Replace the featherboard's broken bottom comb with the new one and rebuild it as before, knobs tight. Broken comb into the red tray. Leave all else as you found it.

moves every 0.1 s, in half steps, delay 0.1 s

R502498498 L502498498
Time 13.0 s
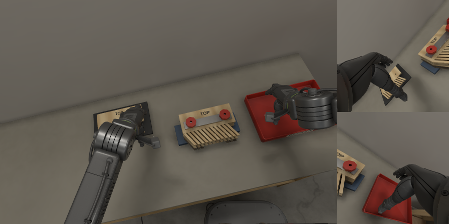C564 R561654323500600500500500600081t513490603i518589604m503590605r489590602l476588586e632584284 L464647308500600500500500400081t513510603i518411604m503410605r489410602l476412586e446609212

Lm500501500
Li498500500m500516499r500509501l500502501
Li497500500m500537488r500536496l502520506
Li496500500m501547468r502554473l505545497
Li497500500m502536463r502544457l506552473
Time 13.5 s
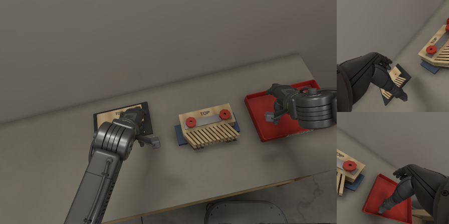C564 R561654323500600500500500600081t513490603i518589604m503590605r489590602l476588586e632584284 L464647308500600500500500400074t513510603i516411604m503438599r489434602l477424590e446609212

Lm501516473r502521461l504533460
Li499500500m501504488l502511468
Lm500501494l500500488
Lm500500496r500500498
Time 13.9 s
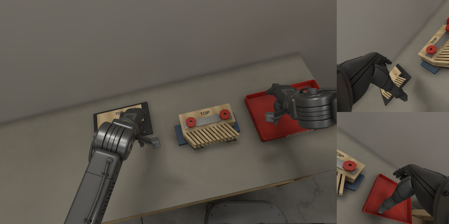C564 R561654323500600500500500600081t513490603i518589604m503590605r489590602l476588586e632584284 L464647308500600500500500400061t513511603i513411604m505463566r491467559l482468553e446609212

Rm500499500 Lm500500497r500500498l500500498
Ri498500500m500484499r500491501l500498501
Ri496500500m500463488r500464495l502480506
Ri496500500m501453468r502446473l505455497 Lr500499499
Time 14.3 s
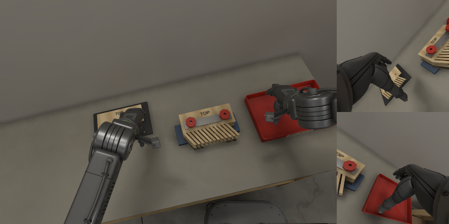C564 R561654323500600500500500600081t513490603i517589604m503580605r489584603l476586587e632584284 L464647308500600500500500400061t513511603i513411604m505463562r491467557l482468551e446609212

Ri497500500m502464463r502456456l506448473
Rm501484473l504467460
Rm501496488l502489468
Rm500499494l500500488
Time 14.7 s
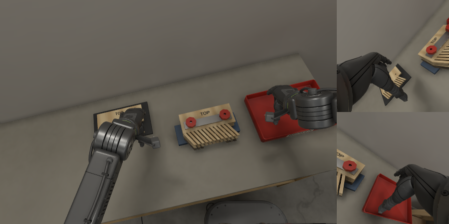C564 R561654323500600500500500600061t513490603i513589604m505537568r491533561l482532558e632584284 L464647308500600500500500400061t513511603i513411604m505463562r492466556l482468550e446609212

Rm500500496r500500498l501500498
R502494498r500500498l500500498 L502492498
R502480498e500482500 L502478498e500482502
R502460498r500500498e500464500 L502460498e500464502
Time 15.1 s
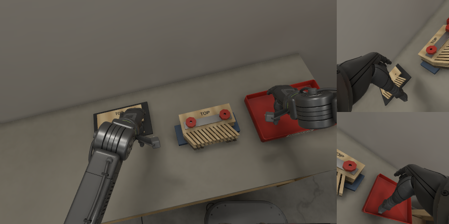C564 R561653323500600500500500600061t513489603i513589604m505537563r491533558l482532551e632584284 L464647308500600500500500400061t513511603i513411604m505463562r491466556l482468550e446609212

R502444498e500448500 L502444498e500448502
R502440498e500444500 L502440496e500444502
R502448498r500501499e498446502 L502446498e500446500
R502466498e498460504 L502464498e500460500
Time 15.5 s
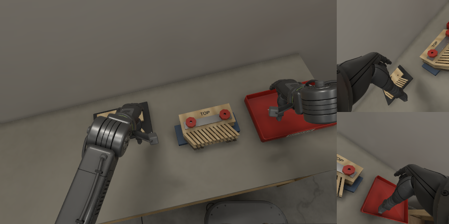C564 R561645323500600500500500600061t513489603i513589604m505537563r491533557l482532550e632577284 L464639308500600500500500400061t513511603i513411604m505463562r491466556l482468550e446603212

hold
hold
hold
hold
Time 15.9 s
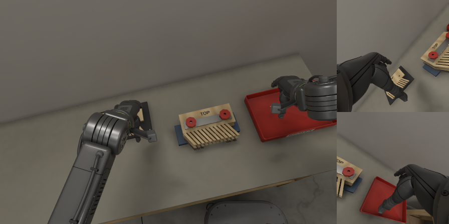C564 R561643323500600500500500600061t513489603i513589604m505537563r491534556l482532550e632572284 L464636308500600500500500400061t513511603i513411604m505463562r492466556l482468550e446598212

B499502502
B494511508
B486525518
B479538529
B473547536
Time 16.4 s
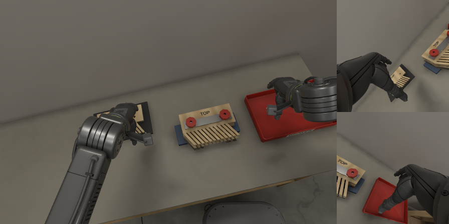C564 R556643322499600499498501600061t513489603i513589604m505537563r491534556l482532550e626572283 L459635304499600499502499400061t513511603i513411604m505463562r491466556l482468550e442598206

B471551539
B471550538
B476543533
B482531524
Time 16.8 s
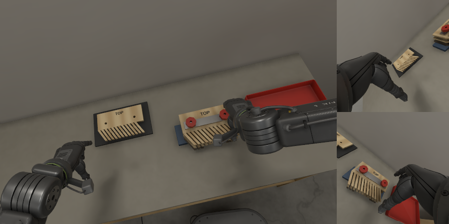C564 R522642306501600500487500599061t513489603i513589604m505537563r491534556l482532550e598572277 L427636279501600500513500401061t513511603i513411604m505463562r491466556l482468550e424598181

B491517513
hold
hold
hold
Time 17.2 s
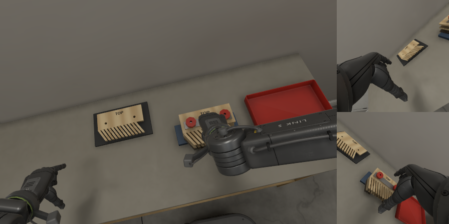C564 R510642299500600500483500598061t513489603i513589604m505537563r491534556l482532550e587572274 L416636267500600500517500402061t513511603i513411604m505463562r491466556l482468550e416598170

R498498496
hold
hold
hold
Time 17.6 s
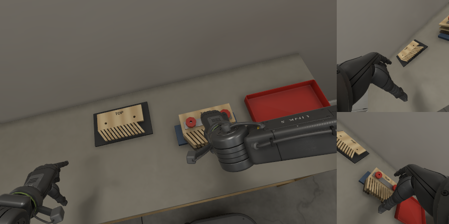C564 R511642300500600500483500598061t513489603i513589604m505537563r491534556l482532550e587572274 L417636268500600500517500402061t513511603i513411604m505463562r492466556l482468550e417598170

hold
hold
hold
hold
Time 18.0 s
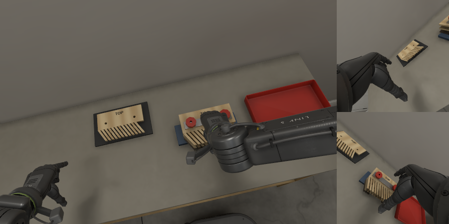C564 R511642300500600500483500598061t513489603i513589604m505537563r491534556l482532550e587572274 L417636268500600500517500402061t513511603i513411604m505463562r492466556l482468550e416598170

hold
L504502502502500498500
L506512510504502492500e486526512
L510526524506506484500e474550520
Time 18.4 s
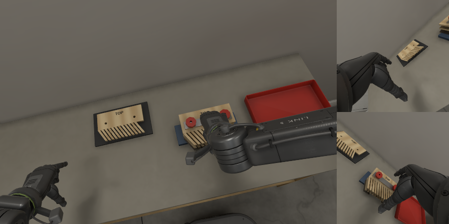C564 R510642300500600500483500598061t513489603i513589604m505537563r491534556l482532550e587572274 L417636268500600500517500402061t513511603i513411604m505463562r492466556l482468550e416598170

L520542540508512476500e462576534
L536554562510518470500e454596558
L562564586512526468500e450614586
L597566609512536468500e455616620
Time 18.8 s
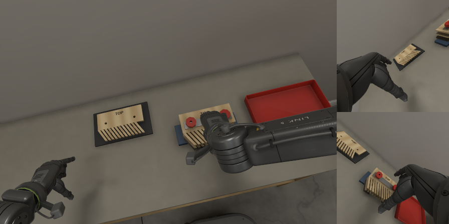C564 R510642300500600500483500598061t513489603i513589604m505537563r491534556l482532550e587572274 L419641273511599504513502401061t513511603i513411604m505463562r491466556l482468550e412607175

L633560627510546474500e467608652
Re498498500 L667548637508554482500e485584682
L693534635506560492500e503554700
L711520623506564504500e525518706
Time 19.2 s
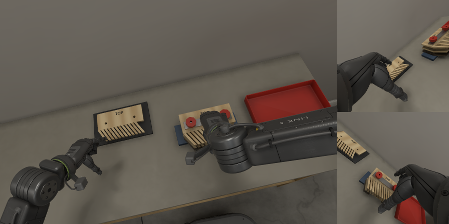C564 R510642300500600500483500598061t513489603i513589604m505537563r491534556l482532550e587572274 L436651292528596504492507401061t513511603i513411604m505463562r491466556l482468550e405625196

L713508605508564518500e545484702
Re498500500 L702500583508560528500e561456682
L678496561510552534500e571436656
L648496545510544536500e575430630
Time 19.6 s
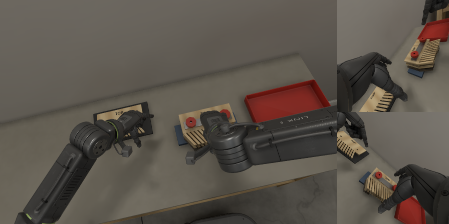C564 R511642300500600500483500599061t513489603i513589604m505537563r491534556l482532550e587572273 L468654311523597497458508409061t513511603i513411604m505463562r491466556l482468550e410626227

L614496529510536534500e567434596
L578496520508526528500e554446568
L548498510506516520500e536462540
Le520482522
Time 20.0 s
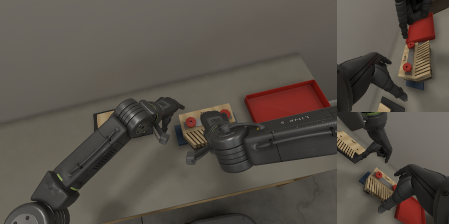C564 R511642300500600500483500598061t513489603i513589604m505537563r491534556l482532550e586572273 L488654317505600499439502421061t513511603i513411604m505463562r491466556l482468550e420615245

L510498500
hold
hold
hold
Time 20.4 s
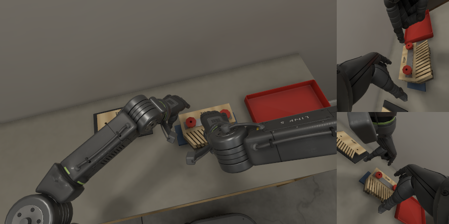C564 R511642300500600500483500598061t513489603i513589604m505537563r491534556l482532550e586571273 L490654318500600500436500423061t513511603i513411604m505463562r491466556l482468550e423613247

hold
hold
L504498498
L504496496
hold
hold
L502498498
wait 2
R506504504500496500500 L504502500
R510510510500490500500t500503501i500498501 L506506500t500497501i500503501
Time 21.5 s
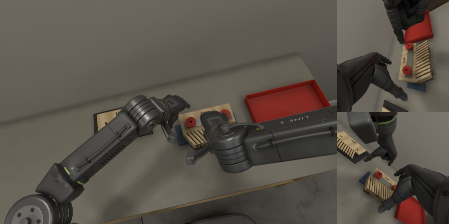C564 R511642300500600500483500598061t513489603i513589604m505537563r491534556l482532550e586571273 L490654318500600500436500423061t513511603i513411604m505463562r491466556l482468550e423613247

R518520520500480500500t500505502i500495502r500500499 L510512502t500495502i500505502r500500499
R524528530500472500500t500515503i500485503m500500497r500500498l501501498 L514516502t500484503i500515503m500500498r500500498l501500498
R530536538500464500500t500503501i500497501m500499500r500500499l500501500 L516520504t500497501i500502501m500501500r500501500l500499500
R534542544500460500500t500506501i500495501m500499500l500501500 L518522504t500493501i500505501m500500499r500500499l500499499
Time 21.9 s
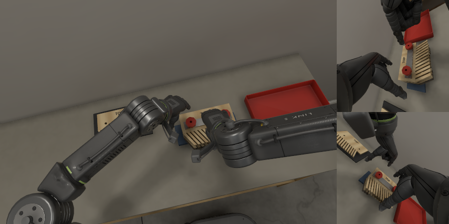C564 R512645303500600500475500597052t513495605i513583606m505537562r491534555l482533550e590574275 L491655318500600500436500423052t513505605i513418606m505463562r492466555l482468550e423613248

R534544546500458502500t500516501i500485501m500500499r500500499l500500499 L518524506t500484501i500513501m500500498r500500498l500499499
R534544546502458502500t500501499i500499499m500500501r500500501l500499500 L518524506t500499499i500498499m500500501r500500501l500500501
R534544546502456502500t500497498i500503498m500500501 L518524506i500493497
R534544546502456500500t500494498i500507498l500500501 L516524506t500507498i500490497m500500502
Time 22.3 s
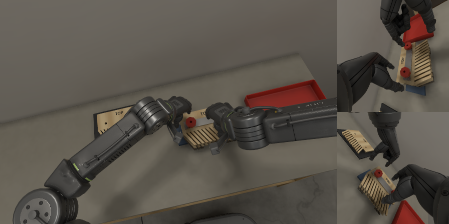C564 R517652310500600499454501589033t513507606i513571607m505537561r492534554l482533549e599581280 L494659319500600500436500423032t513492606i513432608m505463561r492466554l482467549e425615250

R534544546500456500500t500500499i500499499 L516524504t500501499i500500498
R534542546500456500500t500505500i500494500m500500499 L516524504t500497499i500501499
R534542546500458500500t501519499i501481499m500500498r500500498l501500498 L516524506t500496500i500504500
R534542546500458500500t500504500i500497500m501500500r501500500l501500500e532550512 L518524506t500495500i500505500
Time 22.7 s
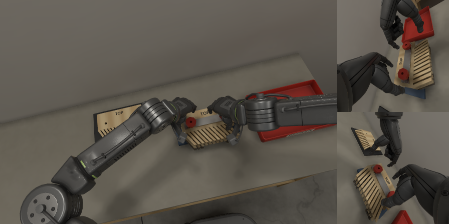C564 R522659317500600499434501575040t513503604i513575605m505536563r492534556l482533550e607589283 L496663321500600500436500423041t513498605i513424605m505464563r492467556l482467551e426616252

R532542544500458502500t500503500i500499500m500500501r500500501e528552512 L518524506t500495500e514506514
R530540542502462502500i499504500r500500501l500500501 L516522504i500505500
R524532534502468502500 L512518504t500497500
R520524524502476500500 L510512502t500491500i500510500m500500499r500499499l501500499
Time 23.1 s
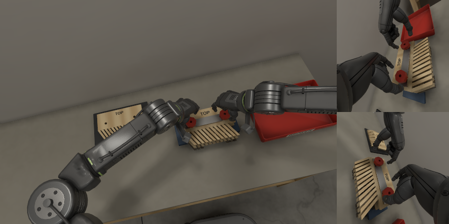C564 R527665325500600499419501559030t513510605i513569605m505536562r492534556l482533550e612597285 L499667322500600500436500423033t513492604i513429605m505464563r492467556l482467551e428618254

R512514514 Lt500499500i500501500m501500500
Lm501500500
Lm500500501
Lm499500500r500500501
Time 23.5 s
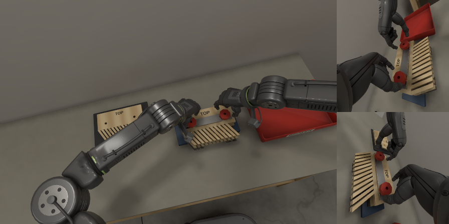C564 R529669328500600500413500550029t513510605i513569605m505536563r492534556l482533550e614602286 L500669322500600500436500423028t513489604i513433606m506464562r492466555l482467550e429618255

hold
L500500498
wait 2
R500498496
R500498494 L498500498
hold
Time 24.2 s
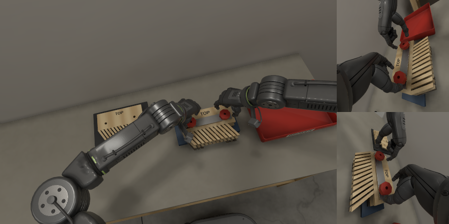C564 R529669328500600500413500550029t513510605i513569605m505536563r492534556l482533550e614602286 L500669322500600500436500423030t513490604i513432605m505464562r492466556l482467550e429618255

R500498496
hold
hold
R500502498500508500500t500504500i500497500 L500502496500506500500t500496500i500503500
R500506496500518500500t500509499i501492499m500500498r500500498l500500499 L502504496500512500500t500490499i500509499m500500498r500500498l500500499
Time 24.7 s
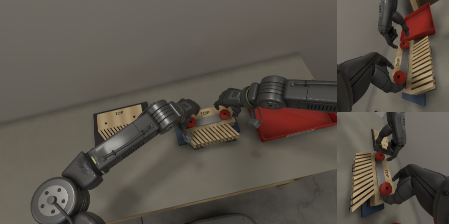C564 R529669328500600500413500550029t513510605i513568605m505536563r492534556l482533550e614602286 L500669322500600500436500423030t513490604i513432605m505464562r492466556l482467550e429618255

R500510496500530500500t500504500i500497500m500500499r500500499l501500500 L500510496500520500500t500496500i500504500m501500500r500500499l500501500
R498514496500542500500t500498500i500501500m501500500r500500501l501500500e486494504 L500514496500526500500t500501500i500498500l500500501
R498516496500548500500m500500501r500500501l500500501e484498506 L500516496500530500500m500500501r500500501l500500501
R498518496500550500500t500498500i500501500 L502518496500532500500t500501500i500499500
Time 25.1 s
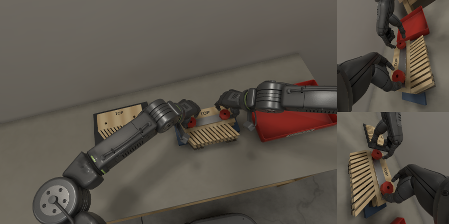C564 R529670328500600499423501563024t513514605i513565605m505536562r492534555l483533550e613600286 L500671322500600500428500430024t513486604i513435605m506464562r492466555l482467550e429620255

R498516498502546500500i500499500 L502516496502530500500
R498514498502540500500t500503500i500498500 L500514496502526498500t500497500i500503500
R498508498502528502500t500505500i500496500 L500508496t500495500i500504500
R500504496t501517497i502485497m500500498r500500498l500500498 L500504496500510500500t501484497i501515497m500500498r500500498l500500498
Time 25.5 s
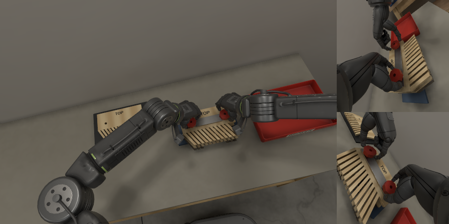C564 R529673328500600500440500580024t513514605i513565605m505536562r492534556l482533550e610601287 L500673322500600500418500442023t513485604i513436605m505464562r492466556l482467550e429623256

R500502496500506500500t500503500i500498500m501500500r499500500l500500499 Lt500497500i500503500m501500500r500501500l500500499
Rt501511498i501491499m500500498r500500498l500500498 Lt500501500i499500500m500500501r500500501l500500501
Ri501490498m500500497r500500497l501500498 L500500498500500500500r500500501l500500501
Rt501514497i501486497 L500500498t500495499i500506499
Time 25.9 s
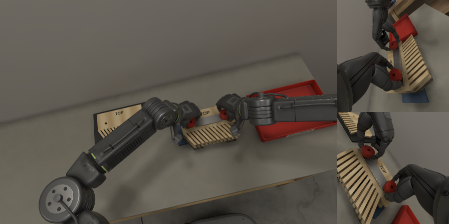C564 R529674328500600500444500583018t513518604i513561605m505536561r492534554l482533549e609601287 L500674322500600500417500445020t513484604i512438605m505464562r492466556l482467550e429624256

Rt503524492i503476492m500500497l501501498 Lt502479495i503520495m500500498r500500498l500500498
Rt504530489i504471489m500500497r500500498l501500498 Lt503467488i505532487m500500497l501500498
Rt503529490i504472490r500500498l500500498 Lt504464485i506535484r500500497
Rt503529489i504471489m500500497r500500498l500500498 Lt504466487i505533486m500500497l501499498
Rt503527491i505474491r500500498l500500498 Lt503469488i504531487r500500498
